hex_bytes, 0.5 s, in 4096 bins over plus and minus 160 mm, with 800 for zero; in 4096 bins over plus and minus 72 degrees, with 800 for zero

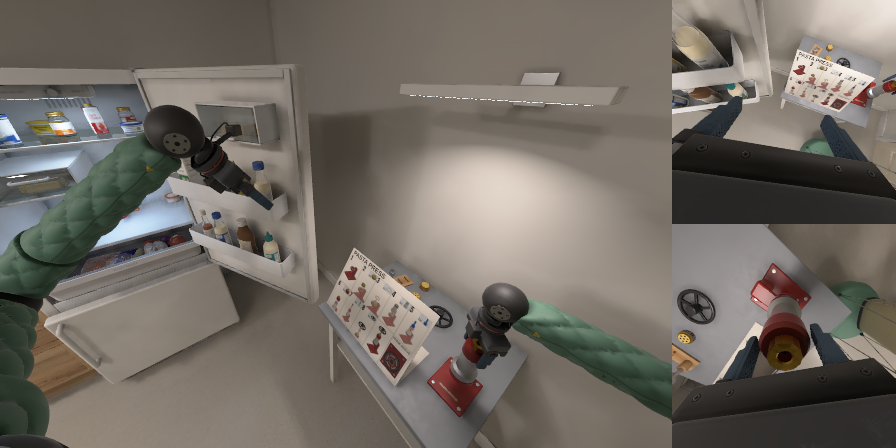R 395 646 343, 0 100 0, -6 0 -100, 71. L -206 246 519, 38 81 46, 70 8 -71, 110. Base. Camera 1683, 0 54 84, 100 0 0

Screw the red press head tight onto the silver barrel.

80080D7FC80080030A5BC7FD8037FA800800800000800800800
